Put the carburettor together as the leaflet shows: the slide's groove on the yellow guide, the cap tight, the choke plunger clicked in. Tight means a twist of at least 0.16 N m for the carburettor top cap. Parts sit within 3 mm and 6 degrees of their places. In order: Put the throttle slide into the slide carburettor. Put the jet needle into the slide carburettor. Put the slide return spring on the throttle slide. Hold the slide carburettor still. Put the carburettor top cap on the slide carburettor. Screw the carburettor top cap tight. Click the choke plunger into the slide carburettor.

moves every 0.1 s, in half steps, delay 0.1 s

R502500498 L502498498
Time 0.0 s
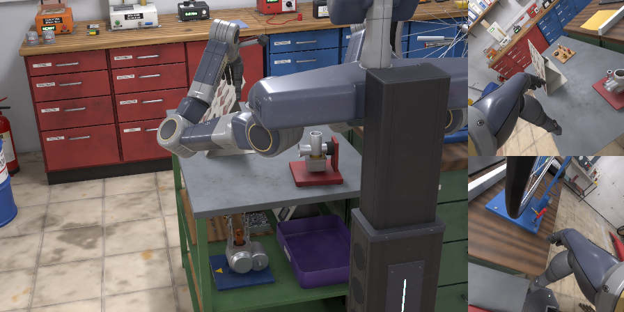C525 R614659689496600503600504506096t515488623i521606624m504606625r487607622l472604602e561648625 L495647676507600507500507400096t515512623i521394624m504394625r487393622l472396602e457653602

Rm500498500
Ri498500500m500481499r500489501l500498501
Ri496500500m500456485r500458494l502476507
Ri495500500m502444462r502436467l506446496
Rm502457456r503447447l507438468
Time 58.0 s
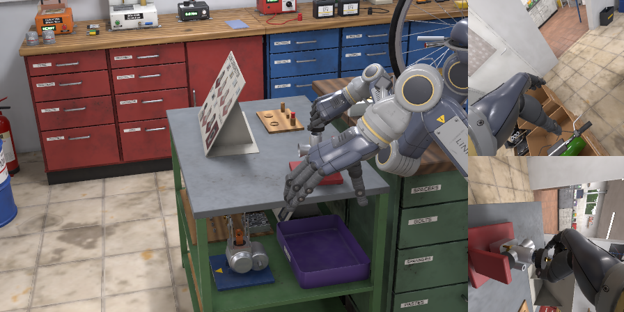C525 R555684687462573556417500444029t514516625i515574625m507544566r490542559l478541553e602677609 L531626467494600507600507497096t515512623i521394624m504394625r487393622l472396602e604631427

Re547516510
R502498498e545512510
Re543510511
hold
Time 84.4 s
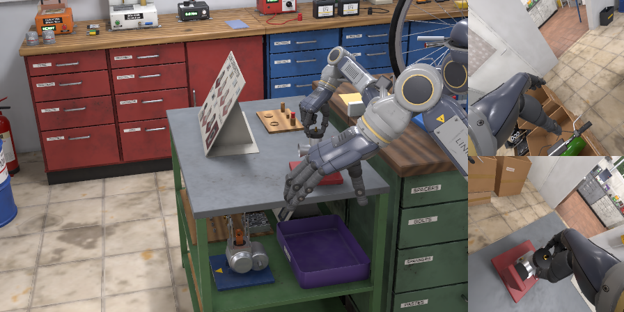C525 R554689688500600500407500464026t515518624i516574625m506543569r490540561l479540555e597661633 L531626467494600507600507497096t515512623i521394624m504394625r487393622l472396602e604631427

R500496498500604500500m500500497r500500497l500500498
R500498498500604500500
R500498498500604500500m500500497r500501497l500501498
R500496498502604500500
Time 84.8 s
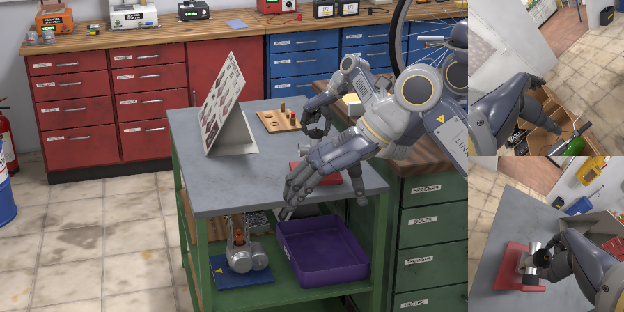C525 R554689688500600499409501542026t514518624i515574625m506543566r490541559l479540553e597672615 L531626467494600507600507497096t515512623i521394624m504394625r487393622l472396602e604631427

R500496498502604500500t505523495m500500497l500501498
R500498498502604500500m500501498r499501498
R500498498500602498500
R498496498500602498500
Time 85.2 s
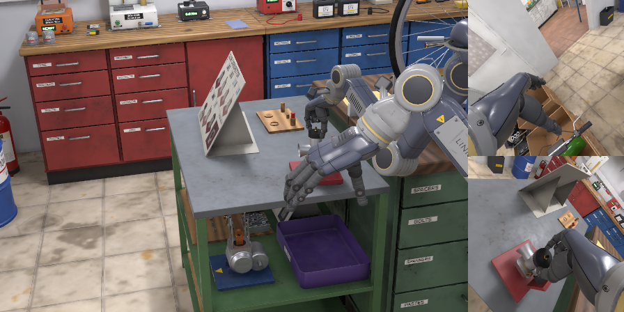C525 R555689688500600499466501594026t515518624i515575625m506544563r490542556l478541551e595675604 L531626467494600507600507497096t515512623i521394624m504394625r487393622l472396602e604631427

R498496500500604498500
R498498500500604498500
R498496500500604498500
R498496500500604498500
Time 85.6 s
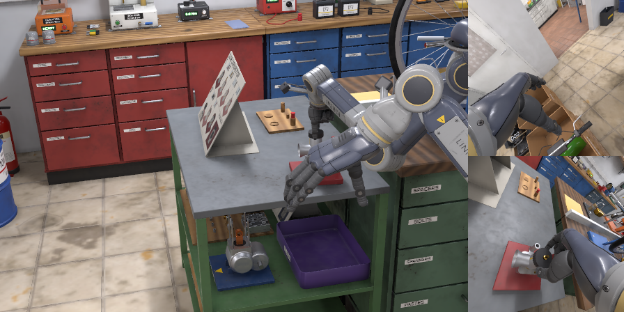C525 R555689688499600499543501590027t515518624i515574625m506544563r490542556l478541551e584668604 L531626466494600507600507497096t515512623i521394624m504394625r487393622l472396602e604631427

R498496500500594498500
R500496500500582498500
R500496502500572498500
R500496502500562498500
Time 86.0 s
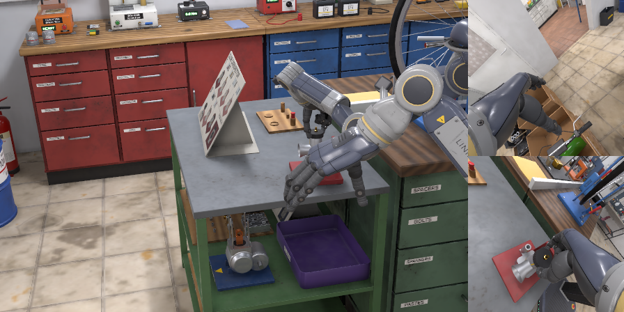C525 R554689688500600500589500546026t513518624i516574625m506544563r490542556l478541551e575654613 L531626467494600507600507497096t515512623i521394624m504394625r487393622l472396602e604631427

R500496500498552500500
R502496500498544500500t509523495m500501499r500501500l500501500
R502496500500526500500
R502494498500510500500t512523495
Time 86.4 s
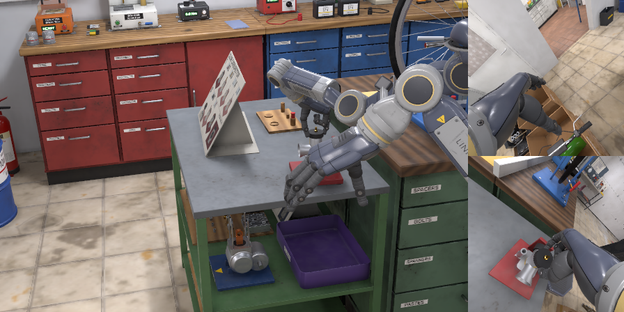C525 R554689688500600500599500517026t510519624i517575625m506545562r490542556l478542551e573645620 L531626467494600507600507497096t515512623i521394624m504394625r487393622l472396602e604631427

hold
hold
R502496500500518500500
R502496500500534500500t512523495i500479495
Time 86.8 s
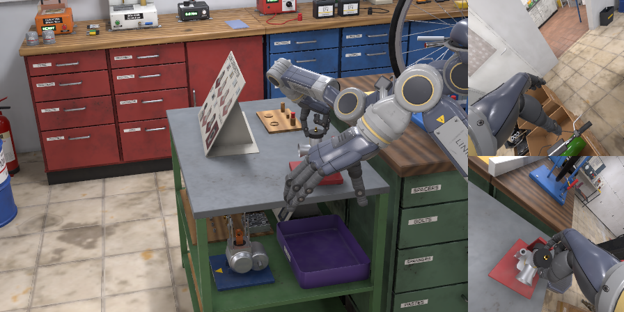C525 R554689688501600500599499511027t511518624i517575625m506545562r490543556l478542551e573643622 L531626467494600507600507497096t515512623i521394624m504394625r487393622l472396602e604631427

R502496500500540502500
R502498500500538502500
R501496494500524500500
R502496490498510500500t504521495
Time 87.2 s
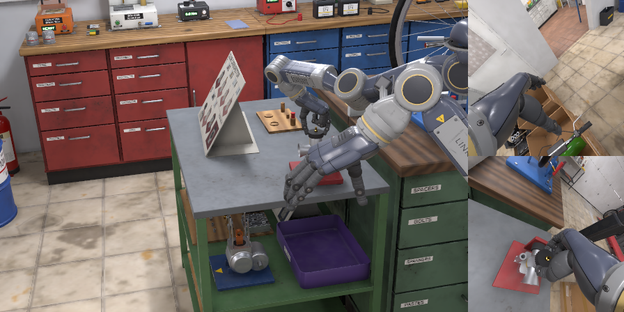C525 R554689690500600500599500487025t519520624i515574625m506545562r490543556l478542551e574634631 L531626467494600507600507497096t515512623i521394624m504394625r487393622l472396602e604631427

hold
hold
R502494492t501516497i501484497
R502490492t500505499i500495499
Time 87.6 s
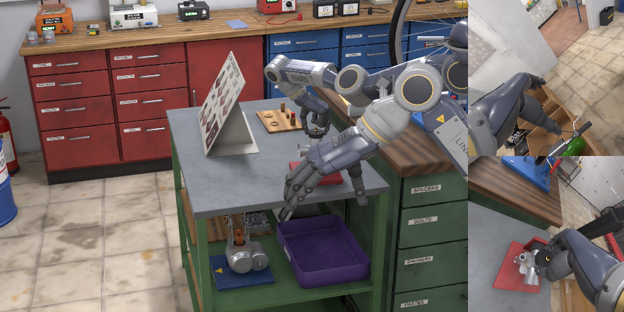C525 R554689689500600500599500486025t520520624i515575625m506545562r490543556l478542551e574633632 L531626467494600507600507497096t515512623i521394624m504394625r487393622l472396602e604632427

R502476492t500499500i500501500
R501458494500498500500t500498500i500502500
R506434510502482498500t499497500i500502500e484492480
R512426527505466497500t498493500i500505500m500499503r500499502l500499502
